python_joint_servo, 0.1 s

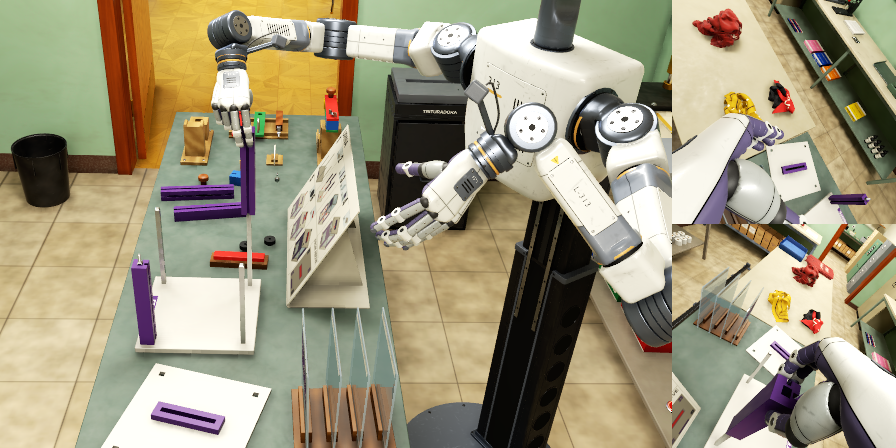R joints 54 72 -40 93 112 -79 -39, 505 -359 402, -8 12 -99, 53 85 6, 25, tips 15 27 124, 24 67 125, 6 68 125, -10 43 56, -21 40 53. L joints 58 52 -27 128 63 -89 124, 530 174 546, 37 -79 -49, -72 -57 39, 96, tips 15 12 123, 21 -106 124, 4 -106 125, -13 -107 122, -28 -104 102. Torso joints 861. Base. Camera 1145 944 1134, -47 -70 -54, -85 53 5
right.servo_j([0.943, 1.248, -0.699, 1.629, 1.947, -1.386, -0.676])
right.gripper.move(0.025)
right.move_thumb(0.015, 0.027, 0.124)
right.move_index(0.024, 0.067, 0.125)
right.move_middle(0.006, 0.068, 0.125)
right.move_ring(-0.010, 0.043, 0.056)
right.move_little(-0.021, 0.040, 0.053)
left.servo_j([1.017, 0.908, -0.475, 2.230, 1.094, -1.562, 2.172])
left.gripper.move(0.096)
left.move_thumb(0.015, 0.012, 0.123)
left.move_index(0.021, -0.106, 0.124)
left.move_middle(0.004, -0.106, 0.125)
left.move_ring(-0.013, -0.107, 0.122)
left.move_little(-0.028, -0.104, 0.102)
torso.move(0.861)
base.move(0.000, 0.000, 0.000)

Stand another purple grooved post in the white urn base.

right.servo_j([0.880, 1.251, -0.713, 1.637, 1.930, -1.328, -0.711])
right.gripper.move(0.010)
right.move_thumb(0.017, 0.044, 0.120)
right.move_index(0.023, 0.059, 0.123)
right.move_middle(0.006, 0.060, 0.122)
right.move_little(-0.020, 0.040, 0.053)
